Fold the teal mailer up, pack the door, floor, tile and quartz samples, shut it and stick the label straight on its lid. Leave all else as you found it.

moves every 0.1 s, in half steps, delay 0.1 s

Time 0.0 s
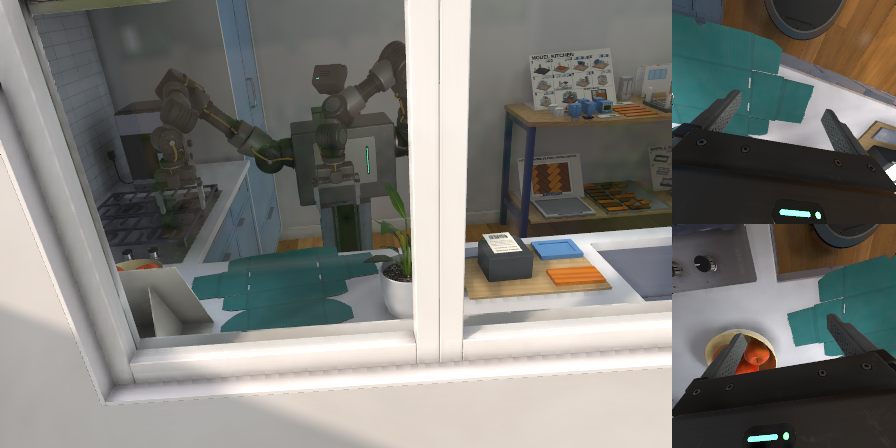C526 R370645589500600500599500512110e364564652 L488653595500600500599500511110e542557625

hold
R500496500 L500496500
R500488500e500488500 L500488500e500488500
R500474500e500474500 L502476501e500474500
R502462501e498462499 L502464501e501462498
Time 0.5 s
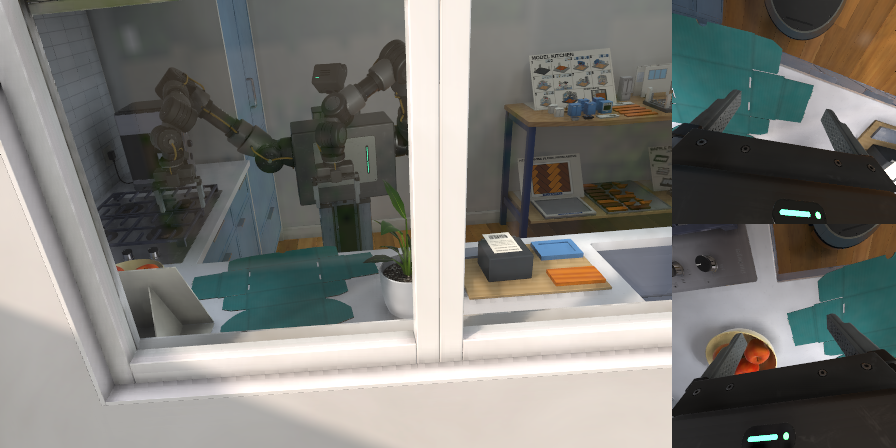C526 R370642589500600500599500512110e364562652 L488651595500600500599500511110e542554626

R501454503e502456501 L502454501e502456501
R501444503e506450502 L500444500e502452505
R500446500e504452501 L500446500e501452504
R500454500e500456500 L499454502e499454502
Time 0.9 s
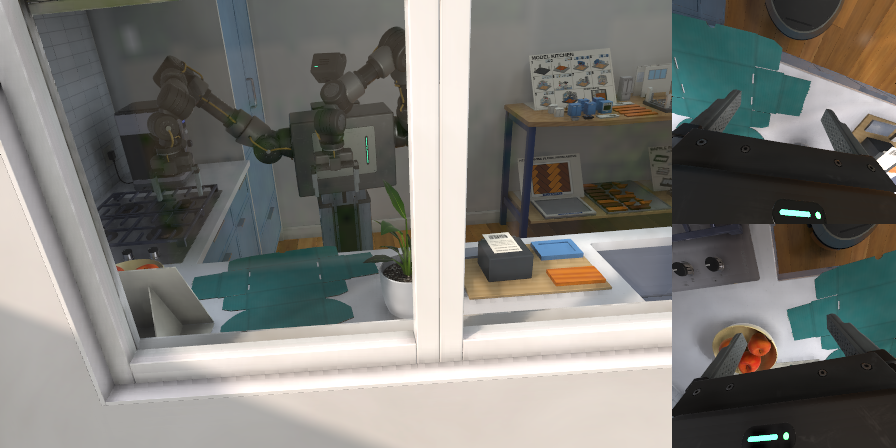C526 R370631590500600500599500512110e365552653 L488640595500600500599500511110e542545626

R500460500e498458499 L500458500e500456500
R500458500e500456500 L500456500e500456500
R500456500e500456500 L500456500e500456500
R502454501e500456500 L502456501e500456500
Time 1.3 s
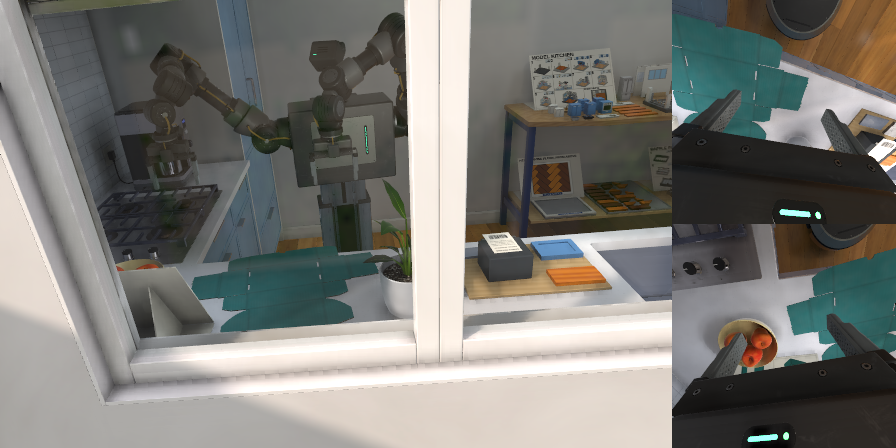C526 R370623589500600500599500512110e364543653 L488631595500600500599500511110e542536626

R502454501e500456500 L502456501e500456500
R500456500e500456500 L500456500e501456498
R500456500e500456500 L500456500e500456500
R500456500e500456500 L500456500e500456500
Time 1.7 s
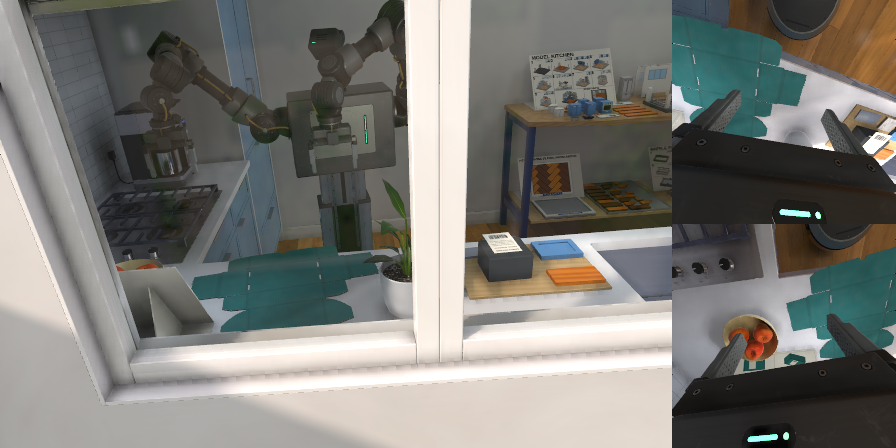C526 R370613590500600500599500512110e364534653 L488622595500600500599500511110e542527626

R500458500e500456500 L500458500e500456500
R500456500e500456500 L500458500e501458498
R502458501e498458499 L502458501e501458498
R502464501e496462499 L502464501e499460496
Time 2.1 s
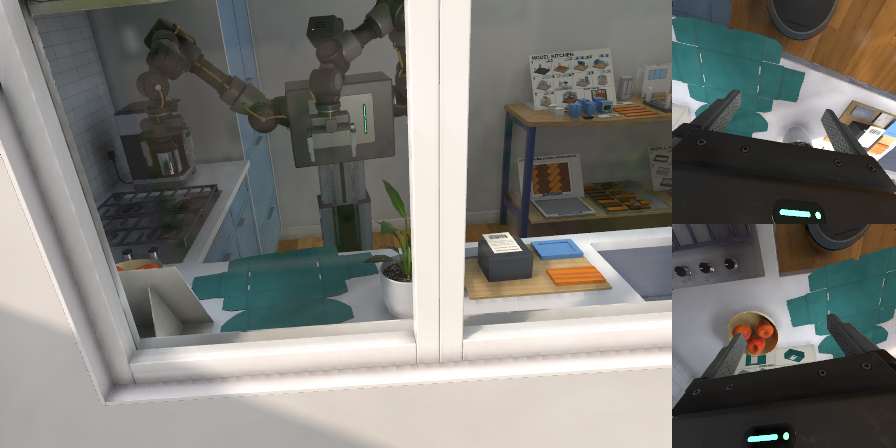C526 R370604589500600500599500512110e364525653 L488613595500600500599500511110e542518626

R500476500e494470498 L500476500e498468495
hold
L500498500
hold
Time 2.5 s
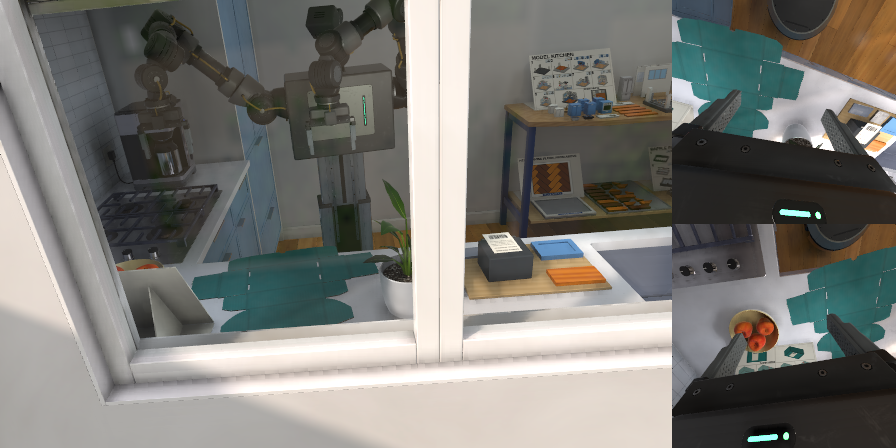C526 R370602589500600500599500512110e364521652 L488610595500600500599500511110e542514625

hold
hold
hold
R499500502
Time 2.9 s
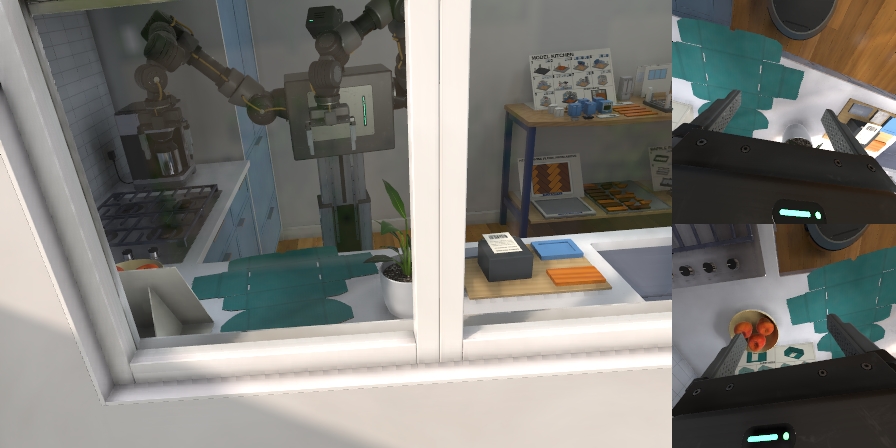C526 R370601589500600500599500512110e364521652 L488610595500600500599500511110e542514625

R497502503499498497500
R491506507
R487512512498496495500
R484518516496494492500
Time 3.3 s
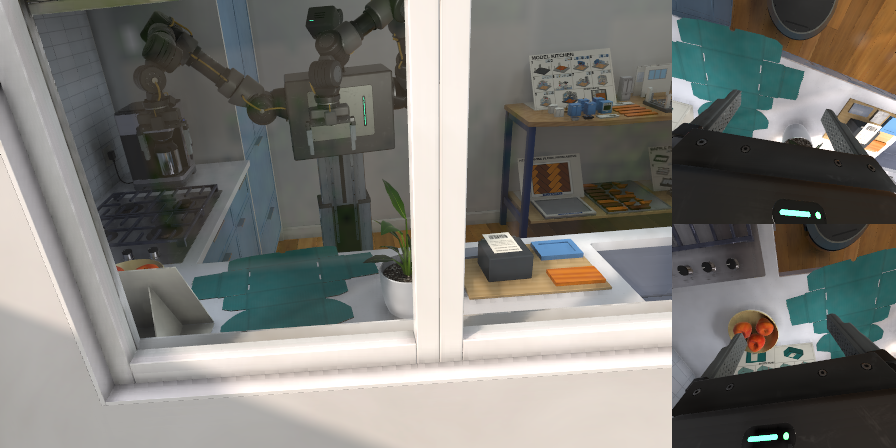C526 R369603591502600499599498513110e361523655 L488610594500600500599500511110e542514625

R481524517496492488500
R481530519496490486500
R483538519495488485500
R486546521493486485500
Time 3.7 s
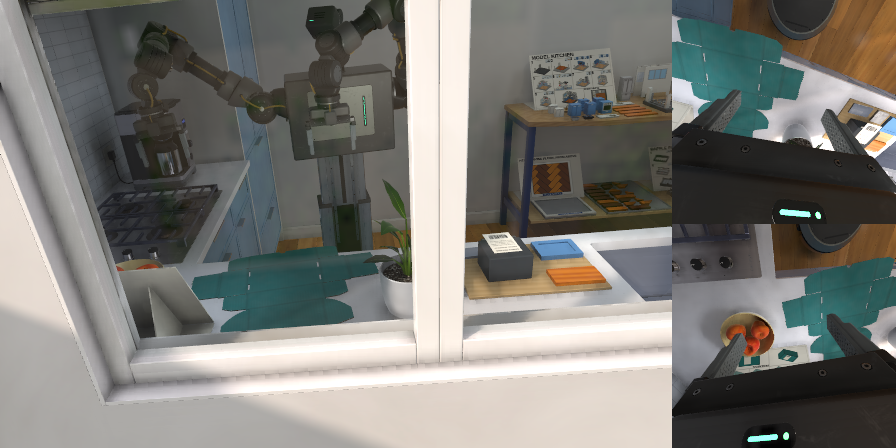C526 R365609595512599496597489520110e353531661 L488610595500600500599500511110e542514625

R493554519491482482500
R500562517490476480500e453576526
R511568512490472480500e451586519
R525574507489468477500e454594509
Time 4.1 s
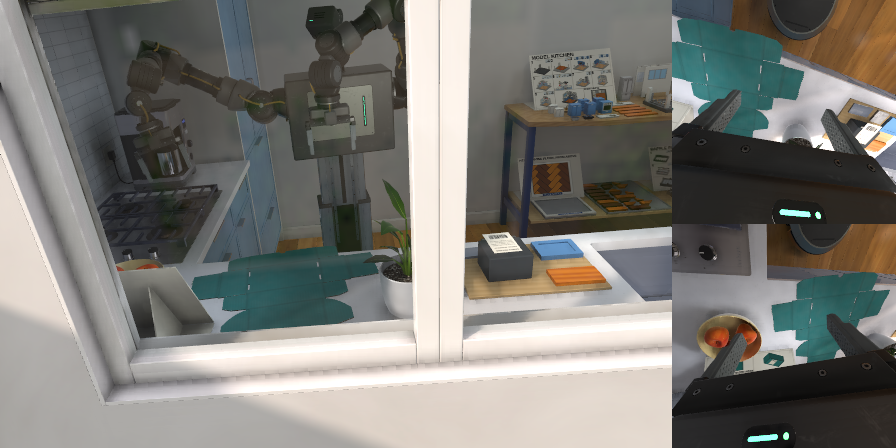C526 R365622598527596492590478537110e344547666 L488610595500600500599500511110e542514625

R540578499487464476500e460598501 L500500500
R556578492485460478500e466602488
R569574484482454479500e471604475
R586570479478448478500e478608460
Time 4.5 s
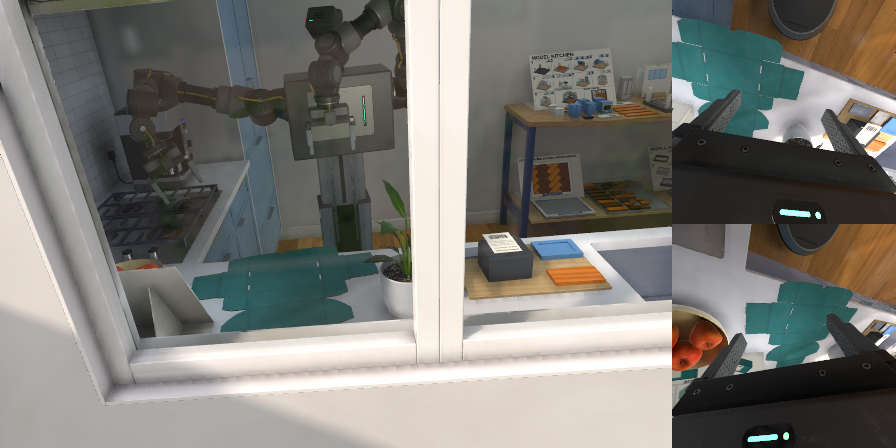C526 R375638597544589492571470564110e336568664 L487610595500600500599500511110e542514626

R598562475478444479500e488602443
R607554472475442481500e499590430
R614544470472438484500
R621532470469434485500
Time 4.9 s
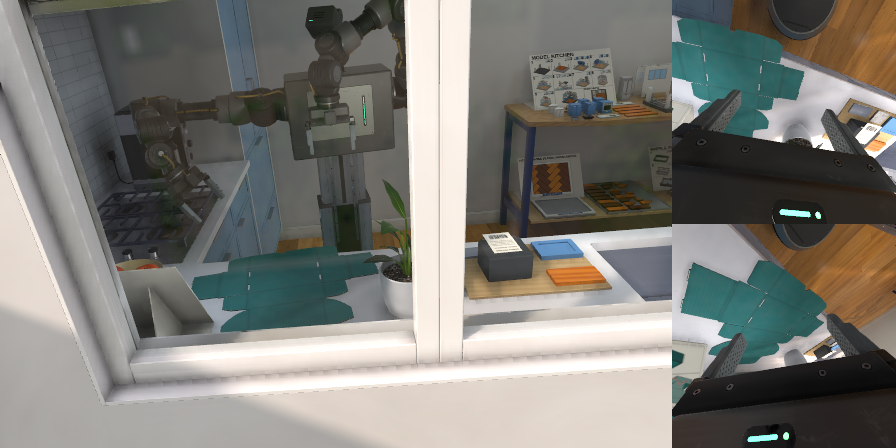C526 R400650590559580500528480594110e335587650 L487610595500600500599500511110e542513625

R623524475470432489500e527556397
R620514478467430493500e535532394
R613504480463428496500e543508390
R603500485464428500500e550492393
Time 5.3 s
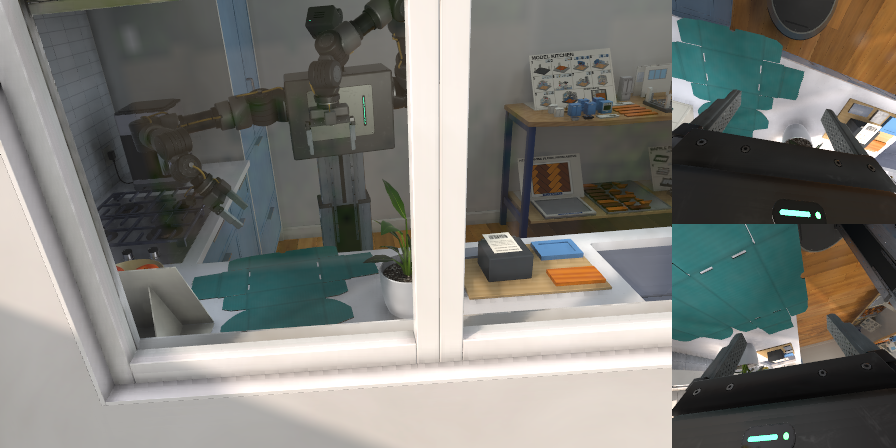C526 R421653586561579510484500599110e342595628 L488610595500600500599500511110e542513625

R592496490465428505500e559478398
R579494492466430507500e563464404
R566492493465432509500e564450414
R551490493466436512500e566438426
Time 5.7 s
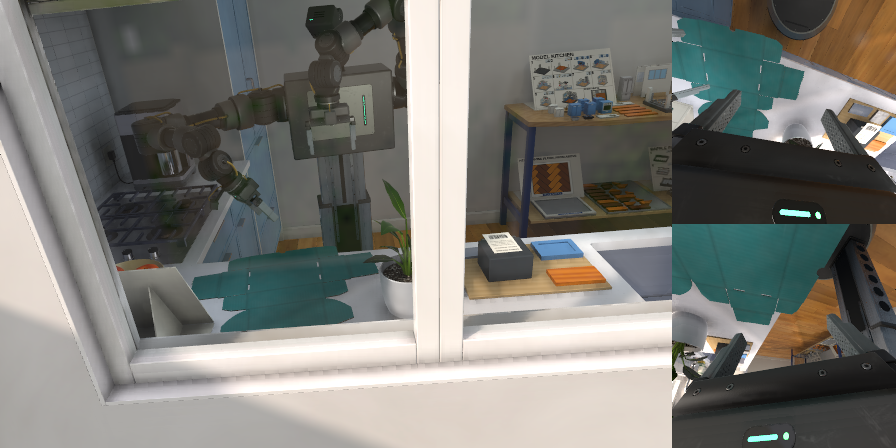C526 R438652583549585518437520575110e355588608 L488610595500600500599500511110e542514626

R537488492467438516500e566432434
R525486490471442517500e566426445
R515486488473446518500e564424457
R505486487476452521500e561424466
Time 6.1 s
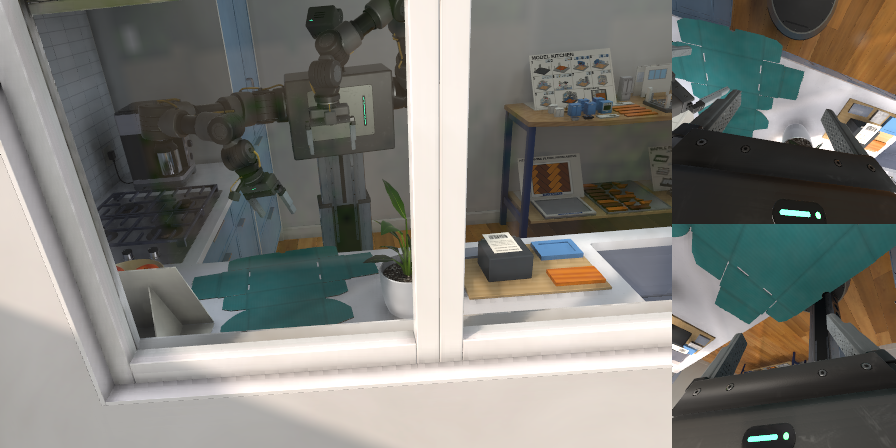C526 R444649581528595515408522532110e368573596 L488610595500600500599500511110e542513625

R497484484478456522500e557426476
R491484482480462521500e552430484
R489482483483466519500e543436492
R486482485485470518500e539442497
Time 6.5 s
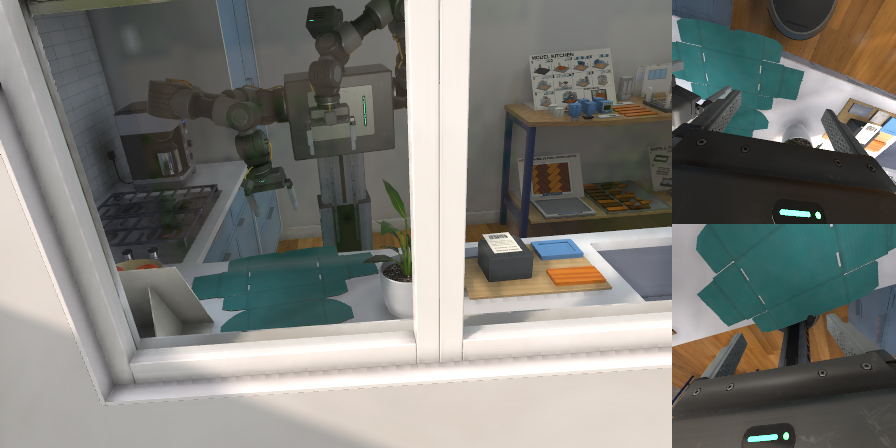C526 R442646578513599508401512507110e379559592 L488610595500600500599500511110e542513625

R486484487487476514500e534452501
R488486487489482513500e529458502
R491488490492486512500e525466500
R492490493495490509500e516478502
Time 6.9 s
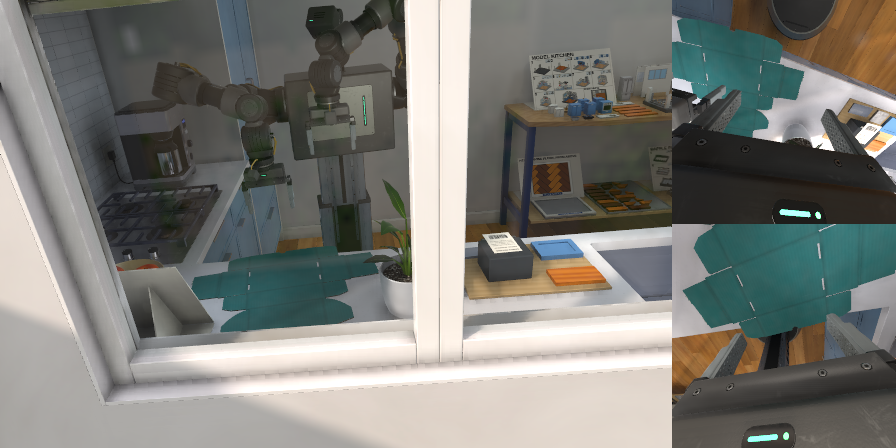C526 R440644575502600501400502491110e385550592 L488610595500600500599500511110e542513625

Re508488503
R498498499499498502500
hold
hold
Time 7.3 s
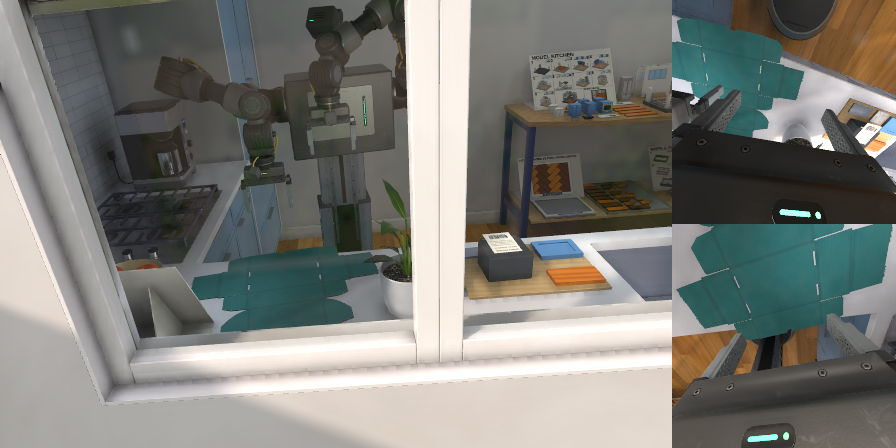C526 R439643575500600500401500489110e386548592 L488610595500600500599500511110e542514626

hold
B500500499
B497500490
B492500474
R497500503 B486501456
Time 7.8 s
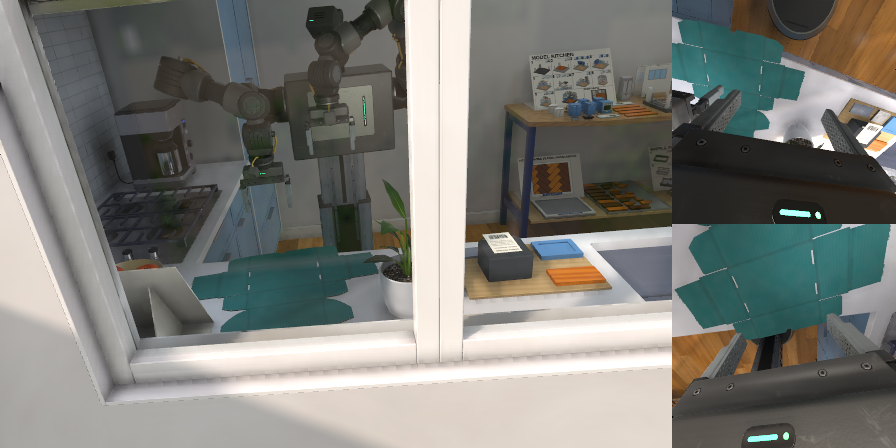C526 R436643577499600500400499492110e383548597 L485610595500600500600500508110e540514625

L493498508 B482501443
R490498509 B479501435
L495498507 B478501430
B478501431
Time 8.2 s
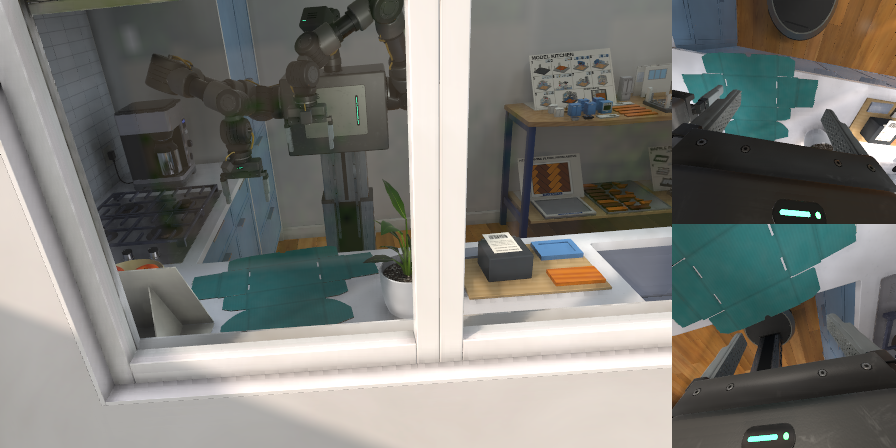C526 R415643599500600500401500510110e367548627 L466610608500600500600500490110e527514626

B480501436
B484501448
L503500497 B488501461
R502500494 B493500479
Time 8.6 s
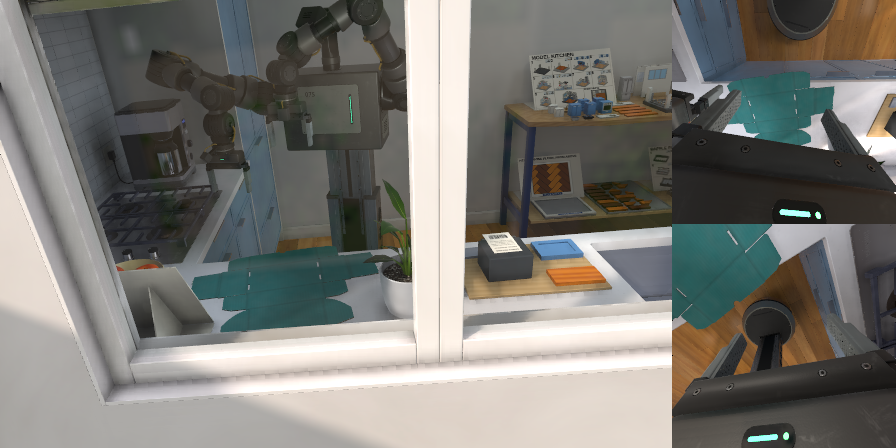C526 R401643619500600500403500526110e358548655 L453610620500600500597500474110e515514629

hold
R505500491 L505502491
hold
R503500499 L503500499
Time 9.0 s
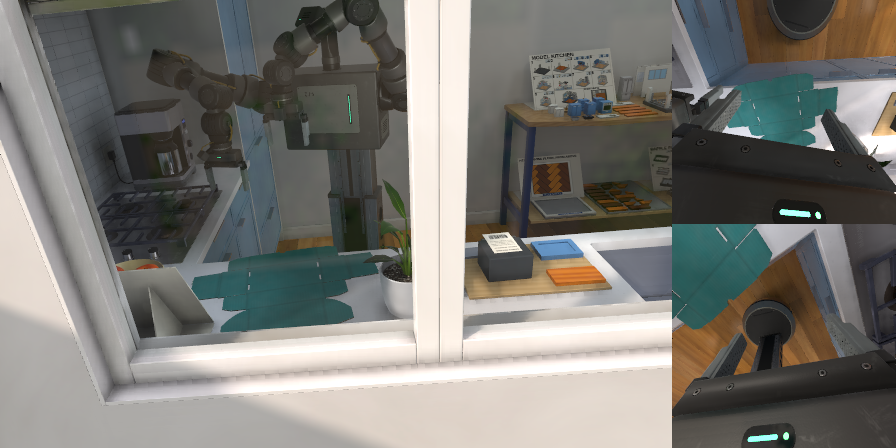C526 R400643620500600500404500527110e358548656 L453610620500600500596500473110e515514629

hold
hold
hold
hold
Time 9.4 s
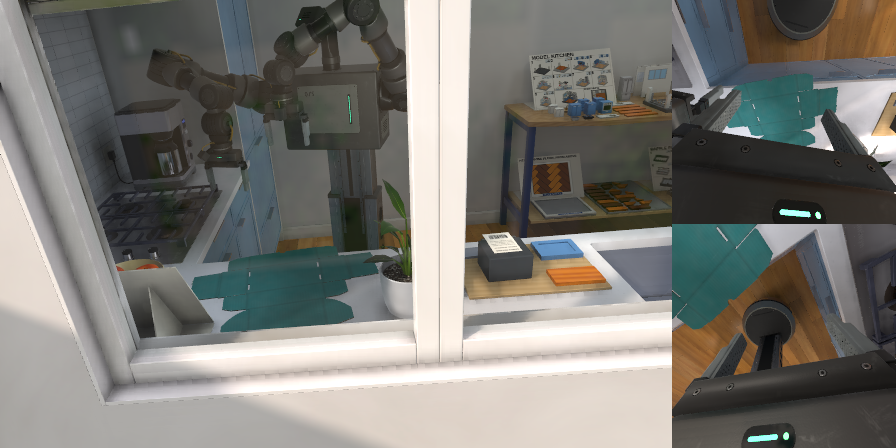C526 R400643620500600500404500527110e358548656 L453610621500600500596500473110e515514629

hold
R492508476500494500500 L514512490500474500500
R480516448498488499500 L522524485500448500500
R470528417496482499500 L529534478503434499500
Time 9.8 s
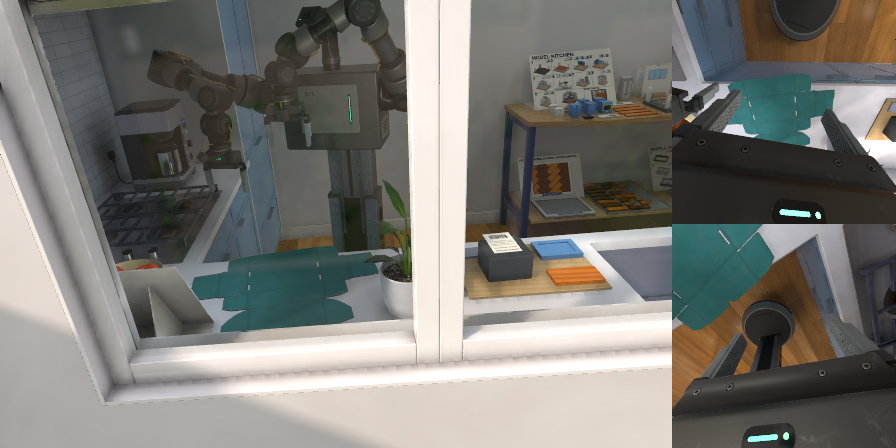C526 R398645613500600499402500521110e358550655 L456613619500600500600500496110e516515626

R462538391494476498500 L530534475503432499500
R456542379494472498500e525536454 L531534473503430499500
R454542376494472498500e527550448 L530534475502430501500
R454540378492472497500 L533534480500432500500
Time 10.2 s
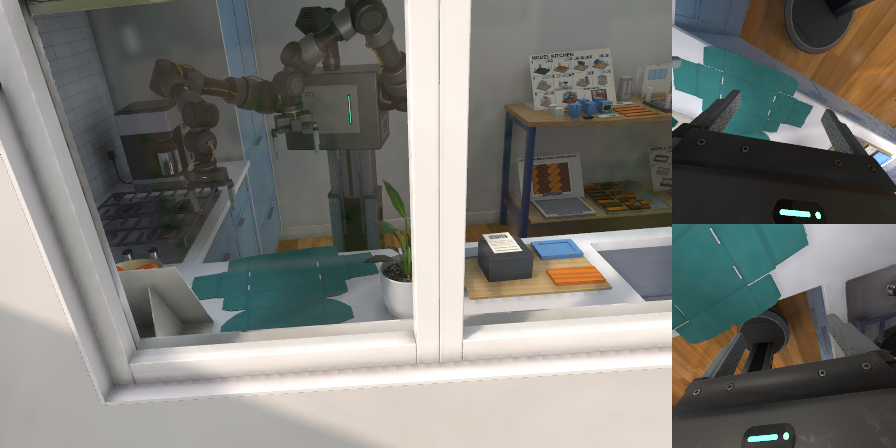C526 R389652592502600497400502505110e363558645 L461619614500600502592499540110e520520616

R457544381493472495500 L533532480500432500500
R466556393494478498500e552570438 L531534479503432499500
R479570410496486499500 L529534476502430501500e522524467
R492572433496492499500 L530534475502430501500
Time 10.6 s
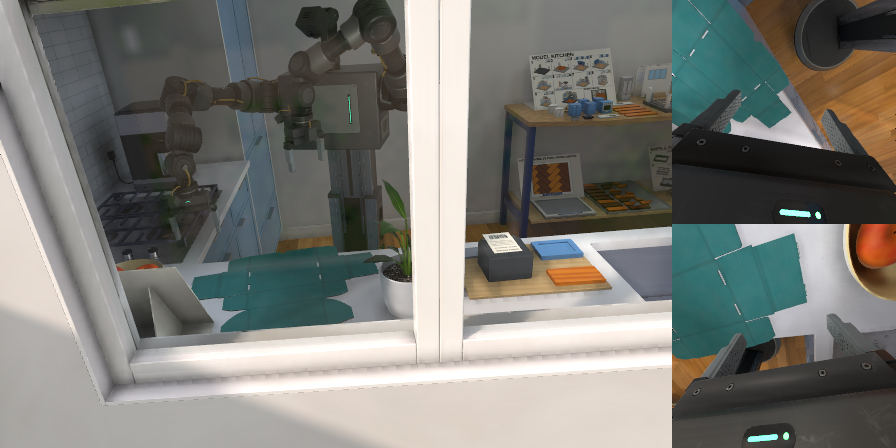C526 R382664570505600495401505489110e373572632 L468627609499600503562499578110e525525608

R500562458 L531532477502430501500
R502536482 L533532480502432501500
L530532481500432500500
L529532478500430500500
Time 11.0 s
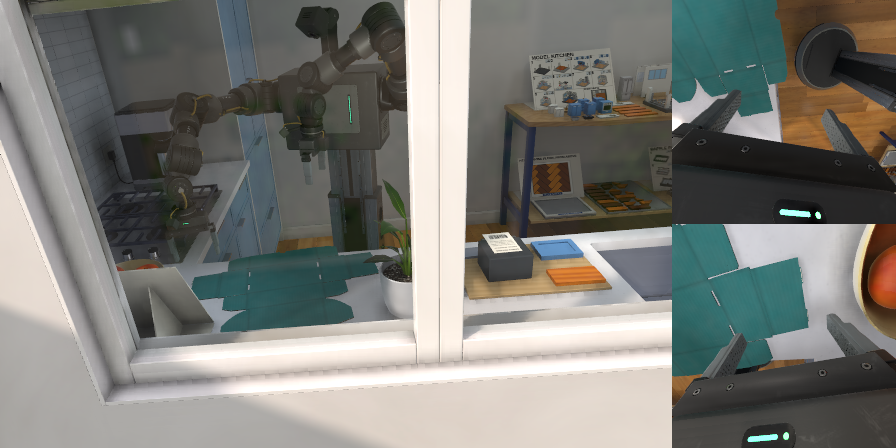C526 R382672564505600494401505487110e378580627 L474633604497600503516498599110e531531601

L529534478500430500500e526526475
L532534475499430502500e527524478
R503500499 L532534475499432502500e529526476
L531534477501432503500e527528478
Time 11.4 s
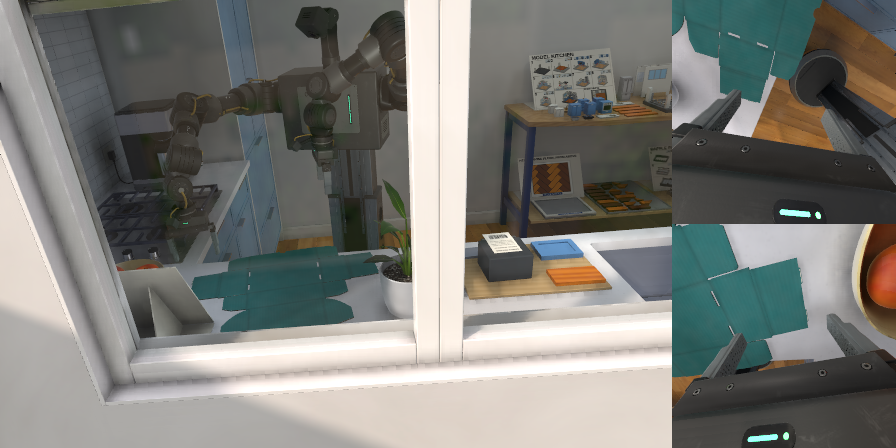C526 R382672564505600494401505487110e378580628 L480641599495600501467497594110e537537596

L529534476499432502500
L529532476499430502500
L529532476499430502500
L531534477500430500500
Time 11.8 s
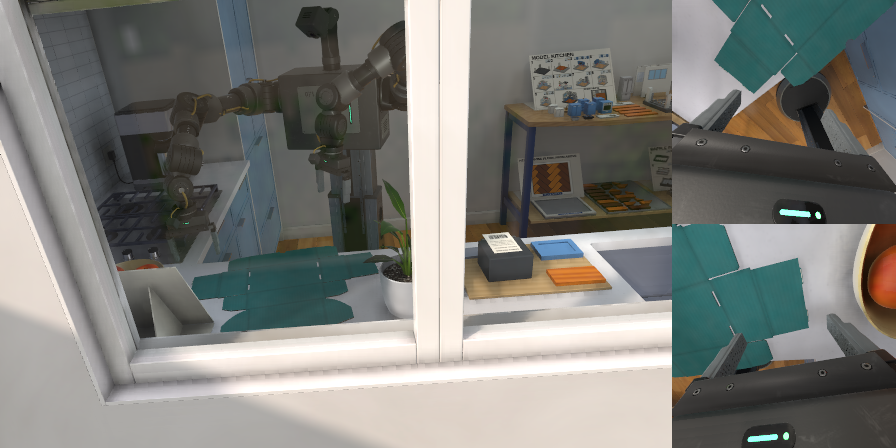C526 R382672564505600494401505487110e378580628 L486647594494600498426496567110e542543591

L532534475500430500500
L532534475499432502500e520526486
L530532475497432501500
L529534476497432501500
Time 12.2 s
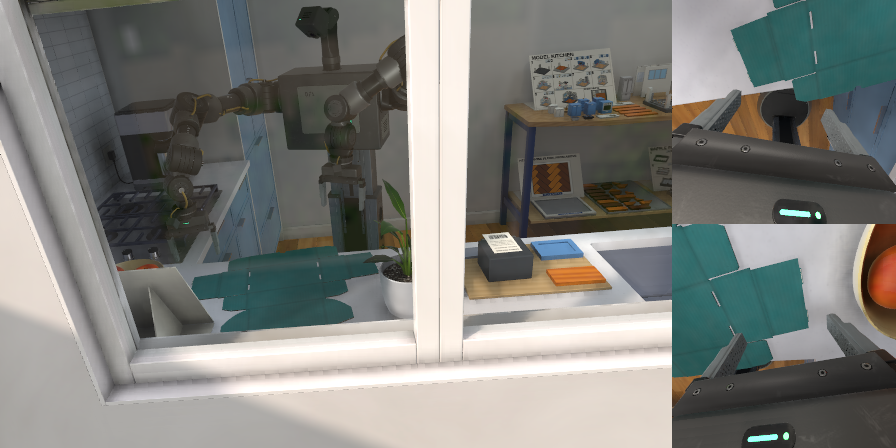C526 R382672564505600494401505487110e378580628 L493655589495600495403496523110e546549588

L526538475497434501500
L523548472500452500500
L518556468500474500500
L511562468e512566479
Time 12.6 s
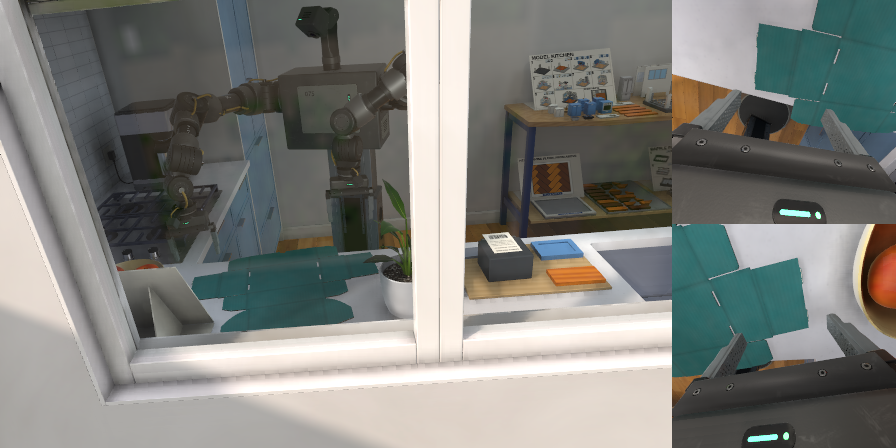C526 R382672564505600494401505487110e378580628 L498666582497600493401496487110e549558584

L505556472
L503536484
hold
L500500500
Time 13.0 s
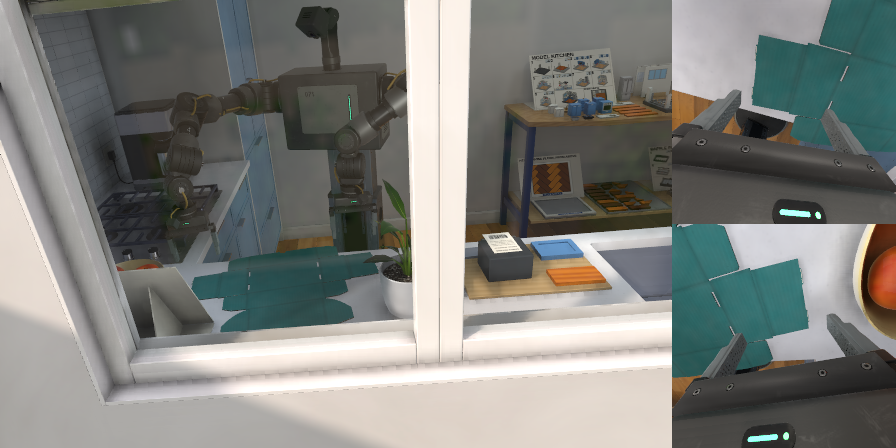C526 R382672564505600494401505487110e378580628 L498672579496600493401495488110e550566582

hold
R500504500 L500504500
R503528497 L503526499e500530494
R508554494 L505554498500498500500e508558488
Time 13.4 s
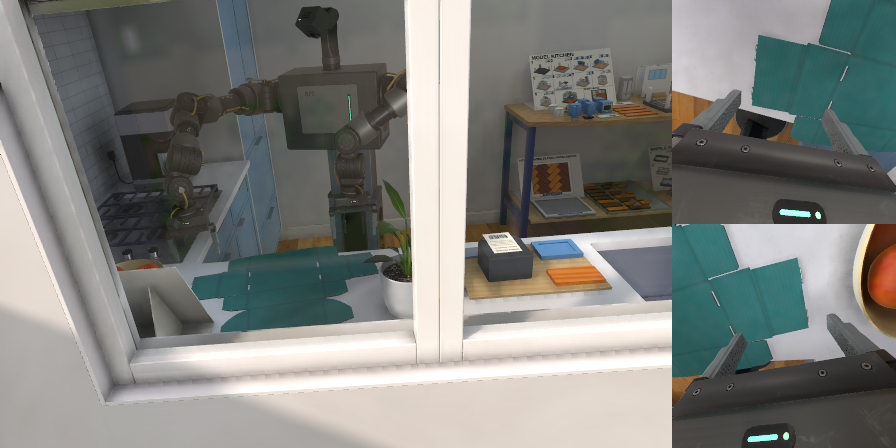C526 R382674564505600494401505487110e379581627 L498674579496600493401496488110e550568582

R511580493 L508580496e507578487
R512592491500498500500e529578485 L508592496e498580493
R511584493e529578489 L507580498498498499500e500576494
R507560498e520556490 L503558499e505564498
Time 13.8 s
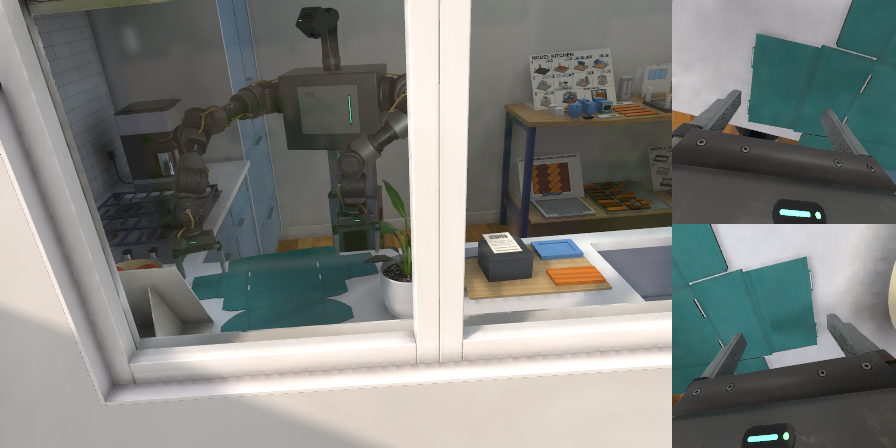C526 R384691562506600494401505486110e384595624 L500691578497600493401496486110e550584579

R504532501499500502500 L500534500e504540499
R501516503 L499516502e502524501
R502508501 L497506501e500510500
R502508501 L500508500e500504500
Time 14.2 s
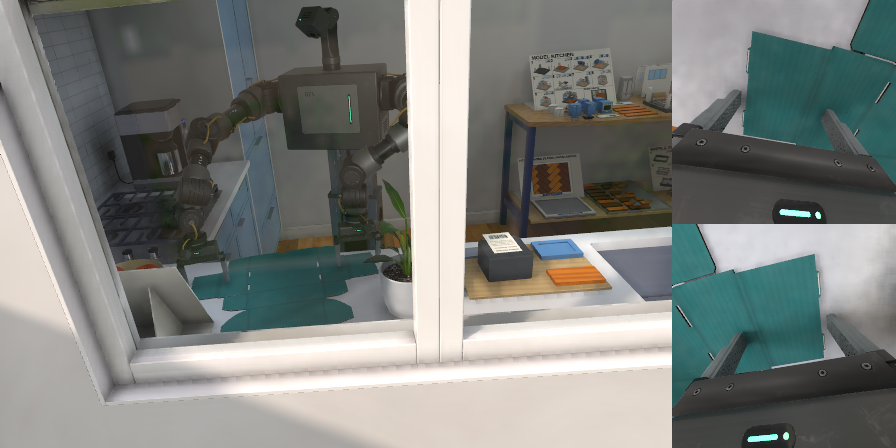C526 R385696562504600494401504486110e386599624 L500696578497600492401496486110e550590579

Le500502500
hold
hold
R506504502 L496504501
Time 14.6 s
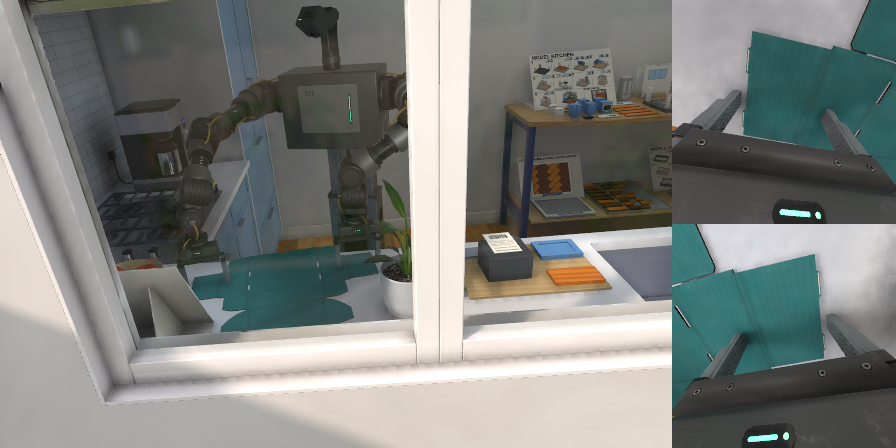C526 R385696562504600494401503486110e387599623 L500696578498600492401497486110e550590579

R509502503 L490502499
R514500503 L485500499
R516500503 L484500498
R510496501501500498500 L488496498499500502500
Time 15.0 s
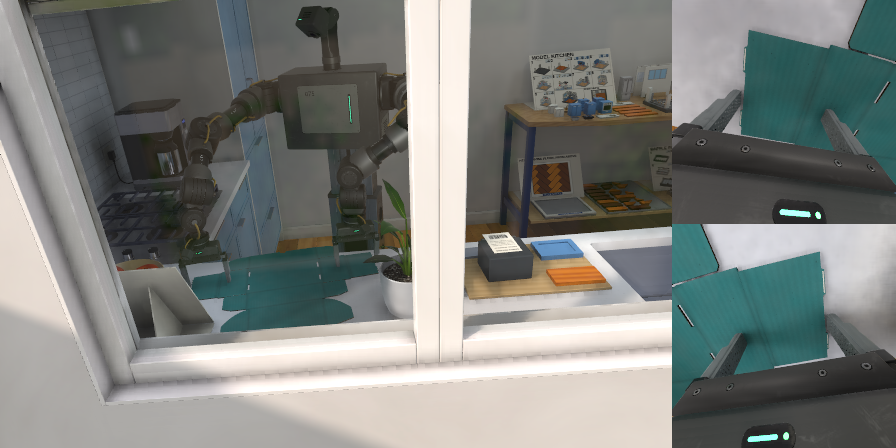C526 R387696563504600494401503486110e386599624 L498696578498600492401497486110e548590579

R508492503500500500500 L492492497500500500500
R512490508499504502500 L500488494501504498500
R519492517499506502500 L508488490501508498500
R527492526499510502500 L517490483500512500500
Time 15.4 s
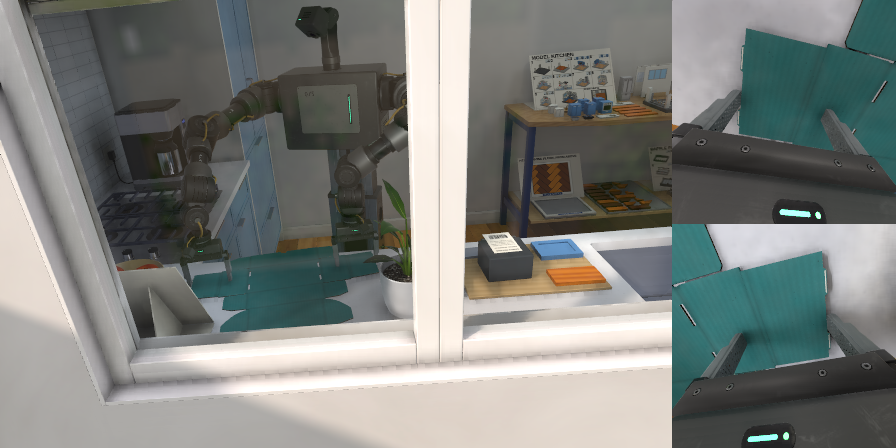C526 R388694565501600493401500490110e384597625 L500694576501600493401500490110e548588579

R533490533500514500500 L521490478500514500500
R532490530500514500500 L518490479500512500500
R527490524500510500500 L512488485500510500500
R523484514501504504500 L499482491499506496500
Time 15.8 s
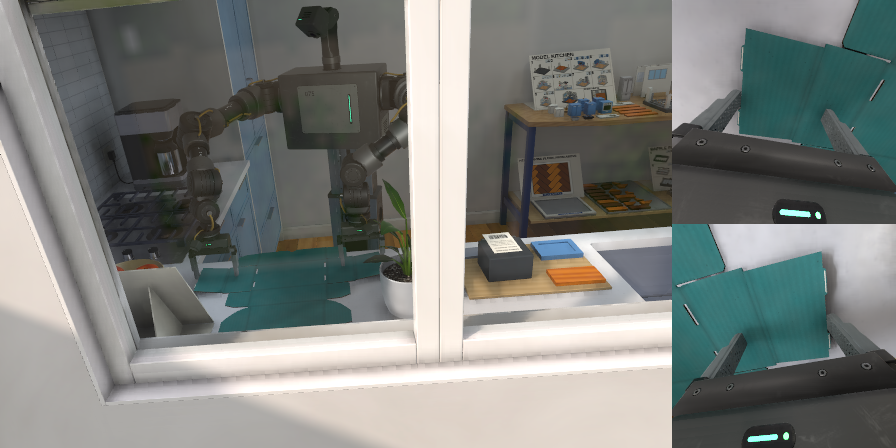C526 R392693570498600493400498498110e378594627 L504692573502600493400502497110e551586579

R520476505500500506500 L489476496499502491500
R523472502500500511500 L479472499500500489500
R527472501500500511500 L475470500500500489500
R532472500500500511500 L470470500500500487500
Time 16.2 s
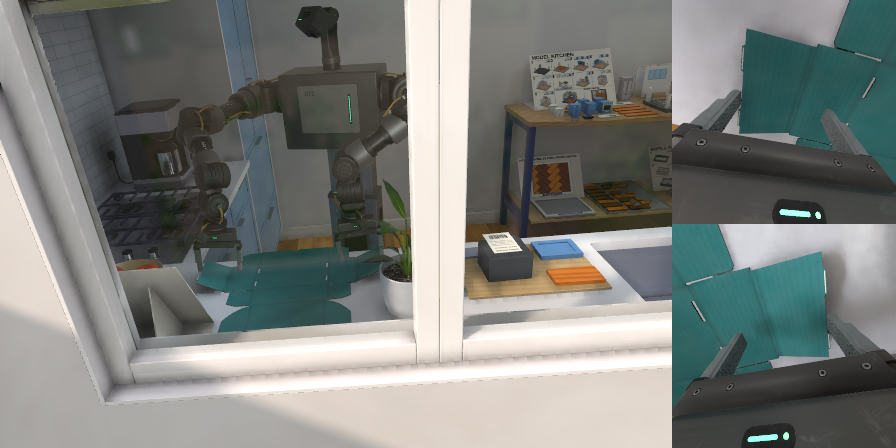C526 R395687571489599493401489499110e381590625 L502687572511599493401511498110e543582580

R536474500500498511500 L466472499501500490500
R542476500500498506500 L460474499500500494500
R547478499499500502500 L456476497499500497500
R549480500 L452480498
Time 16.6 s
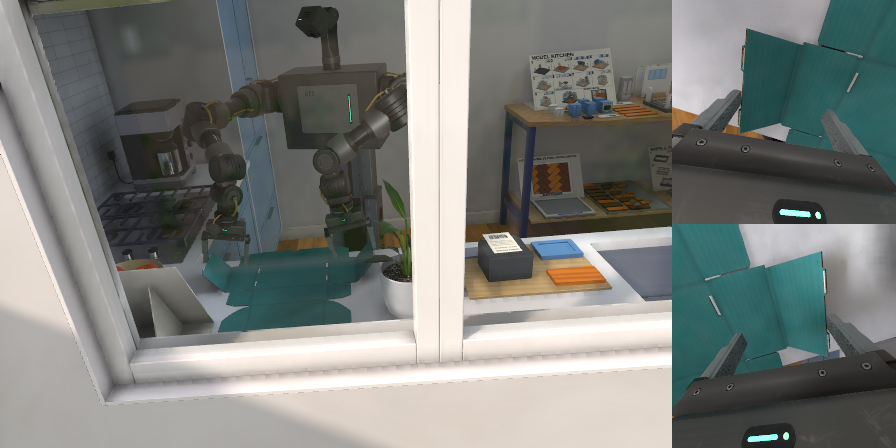C526 R402681571481598493402481499110e388586622 L496681572519598493402519498110e532579582

R547486499 L454484499
R525492500501500492500 L473490499500500506500
R501496498500498489500 L498494499500500511500
R475494498498498487500 L523494500499500515500
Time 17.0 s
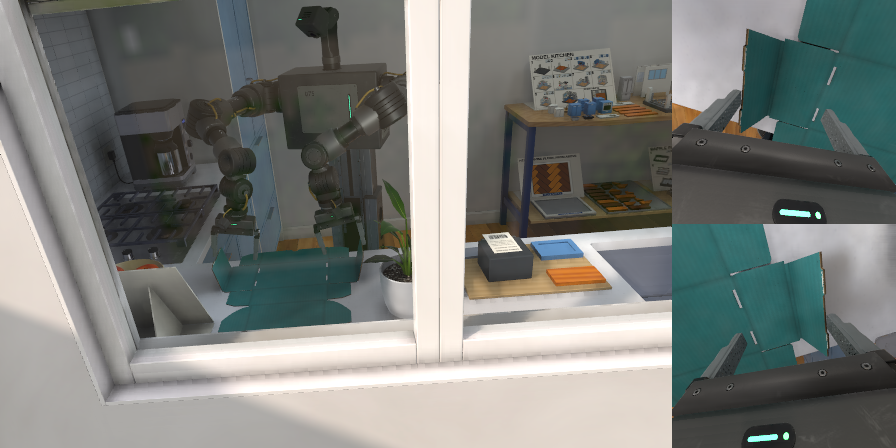C526 R406679571485599493401485498110e389584622 L491678572515599493401515498110e530577582

R465490496495500483500 L537490498494500517500e575482490
R462486487493500483500 L539486490492500516500
R469484472491500484460 L534484476491502514460
R485488440490500486460 L519488441489502513460
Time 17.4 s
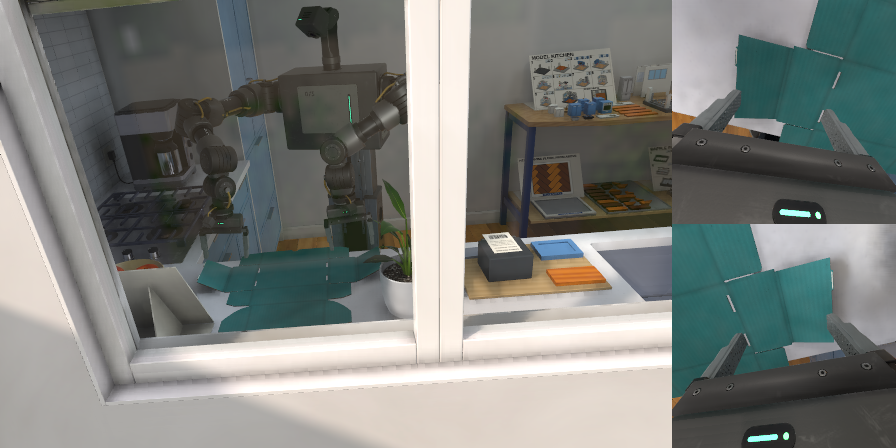C526 R400676568495599489400495499110e379584627 L498676570505599488400505498110e545574581

R502496410488500487460 L503496408487500512460
R521508391487500489461 L486506389487500512460
R533518393487500489500 L476518392486500510466
R544528424489500490500 L464528422488500509500
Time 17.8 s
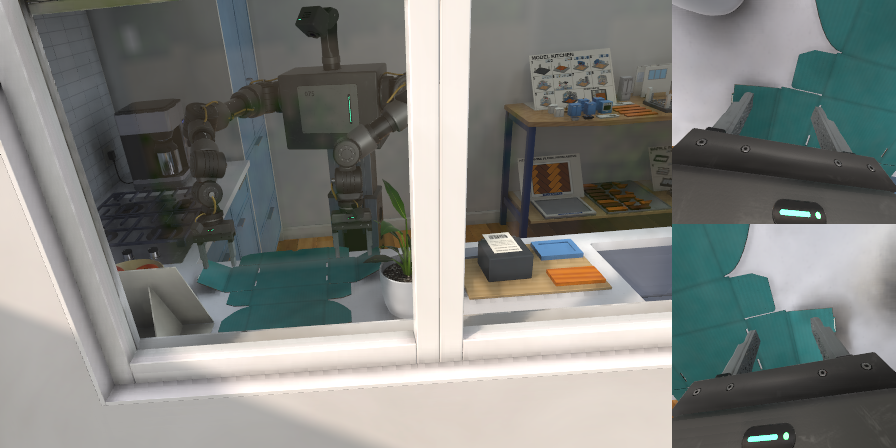C526 R402677548504598481400504499063e392589620 L496677549497598479400496498065e548577580

R542532458490500492500 L458532456491500507500
R529524483 L468520482
L486508497
hold
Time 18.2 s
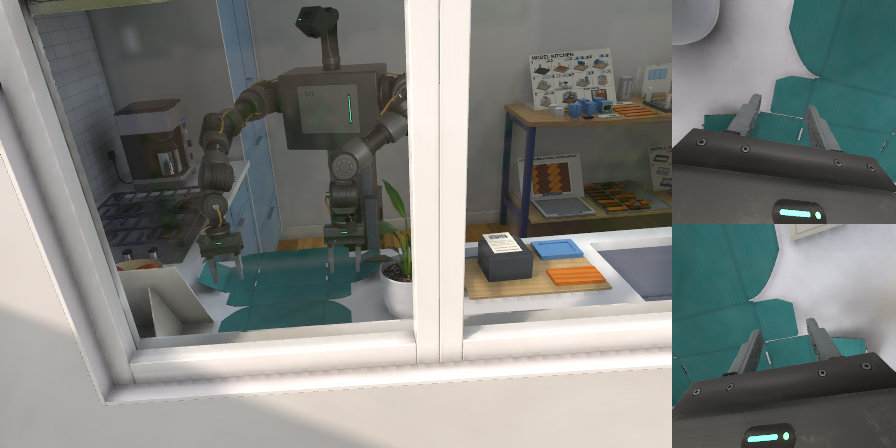C526 R408682542507597477400507498060e400595618 L490681543494597476400493499060e543582580

hold
hold
hold
R504528499506500500500 L494528500504500499500e483516500
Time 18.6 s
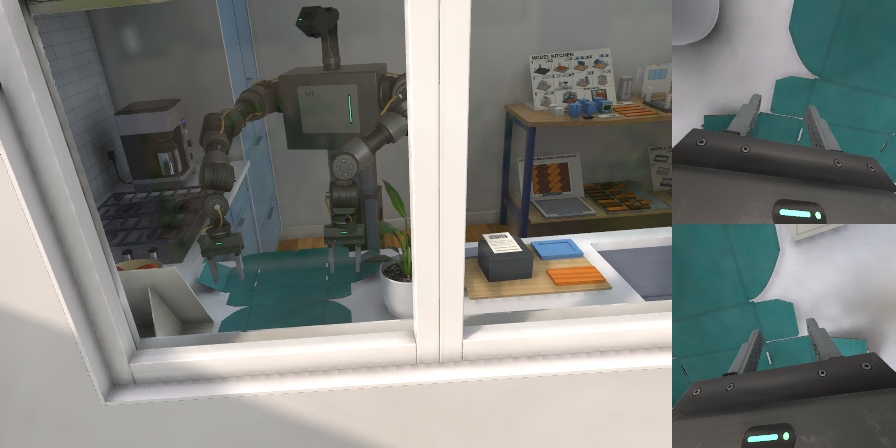C526 R408682542507597476400507498060e400595618 L490681543494597476400493499060e543582580

R509558499510500501500 L488556498511500500500e466536501
R516566497510500501500e572550493 L486568497511500500500e463550502
R513554492e571568502 L491558495506500500500
R506534500 L494536500
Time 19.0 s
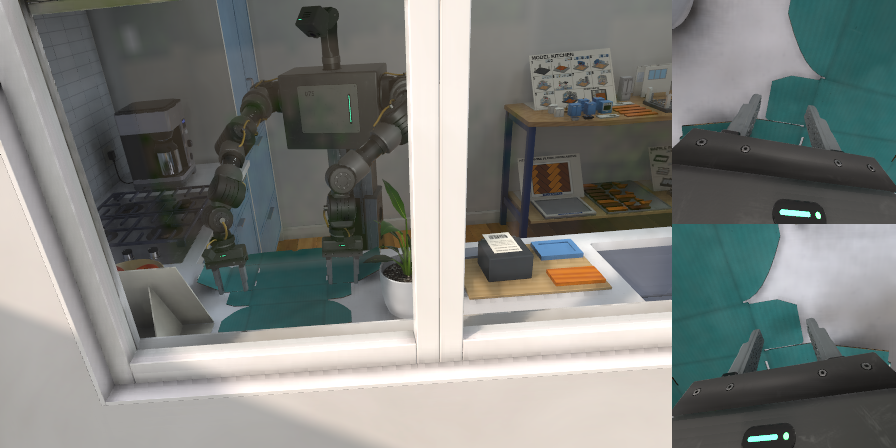C526 R411695541507598483400507499060e415607617 L488695543494598482400494498060e537591580

R508516503500498500500 L495514502500500500500
R499502502e496498501 L497504503
R503506503e492494499 L497504503
R504504499 L496506501
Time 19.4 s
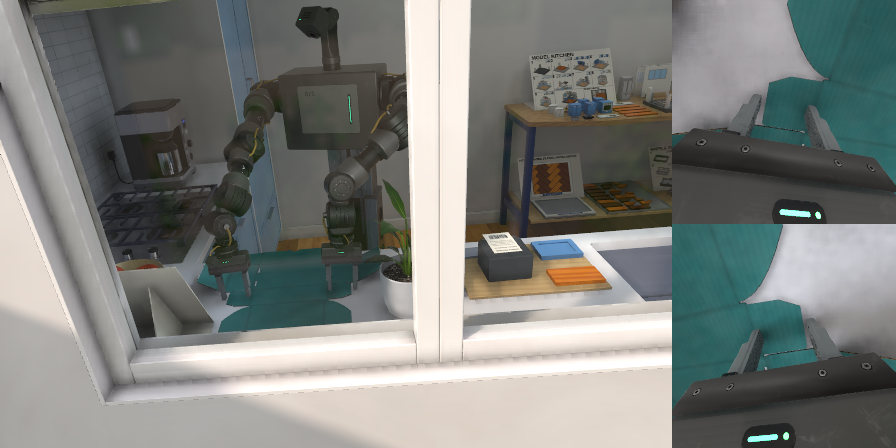C526 R411695542506598483400506498060e417610617 L487695543494598482400494498060e535593581

R507504498 L491506501
R511504500 L487504500
R513504498500500500500 L485504501
R511496500499500502500 L485496499501500498500
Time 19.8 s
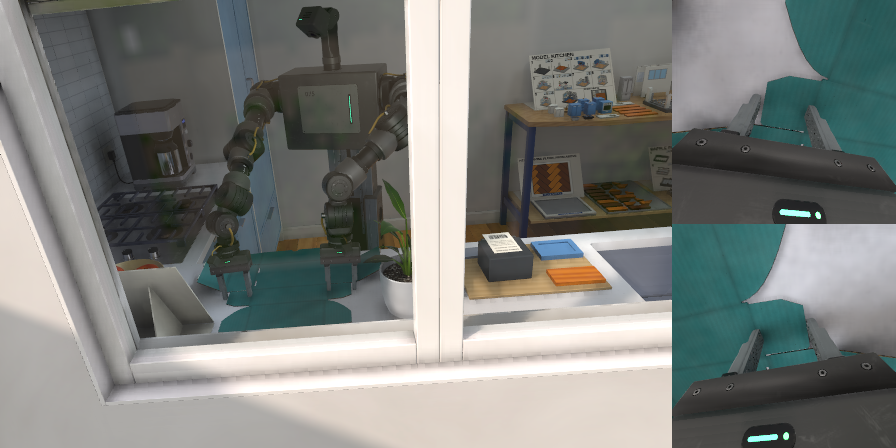C526 R413695542505598482400505498060e418609617 L486695543496598482400495498061e534593581

R508486501500500506500 L489486500500500494500
R511476500500500511500 L487476500501500492500
R516470502500500513500 L485470501500500487500
R521468501500500513500 L480466502500500489500
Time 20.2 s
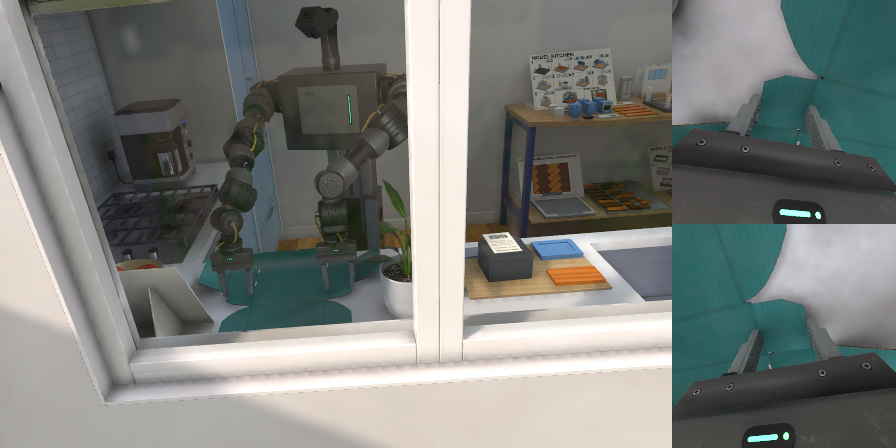C526 R413691542497598482400497499061e419605616 L485692543504598482400503498061e527591582

R520472503 L478470501500500494500
R502496501501498490500 L497494501500500511500
R483522500500498475500 L518520502500500525500
R479538499501500473500 L521534501499500527500
